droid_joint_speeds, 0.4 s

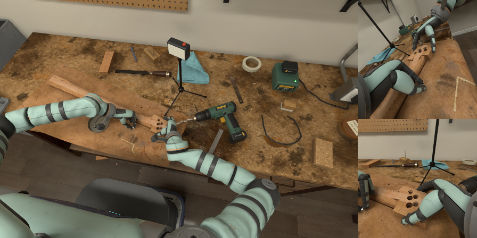R joints 37 45 -66 119 17 -62 139, 423 -40 26, 17 69 -71, 97 -23 0, 67, tips 12 -2 105, 18 79 106, 3 78 106. L joints 46 53 -62 106 89 -48 20, 406 85 17, -23 -22 -95, -63 77 -3, 0, tips 12 -27 105, 14 -43 106, 5 -37 58. Torso joints 334. Base. Camera 119 -211 750, 44 13 -89, 20 -98 -4

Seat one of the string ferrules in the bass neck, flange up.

[0.00, 0.00, 0.00, 0.00, 0.00, 0.00, 0.00, 0.35, 0.000, 0.000, 0.000, 0.000, 0.000, 0.000, 0.000, 0.000, 0.000, 0.04, 0.05, 0.02, 0.07, 0.03, -0.04, 0.07, 1.00, 0.000, 0.000, 0.000, 0.000, 0.000, 0.000, 0.000, 0.000, 0.000, 0.000, 0.000, 0.000, 0.000]
